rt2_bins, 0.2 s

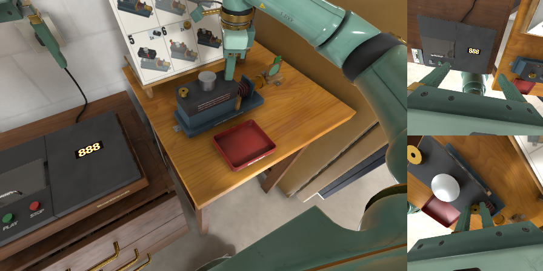R 540 -290 139, 0 1 -100, 88 -47 0, 22. L 557 114 265, 0 0 -100, 0 -100 0, 110. Base. Camera 179 -33 454, 52 -26 -81, -45 -89 0

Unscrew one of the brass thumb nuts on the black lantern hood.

0 128 129 128 128 128 129 254 128 128 128 128 128 128 0 128 128 128
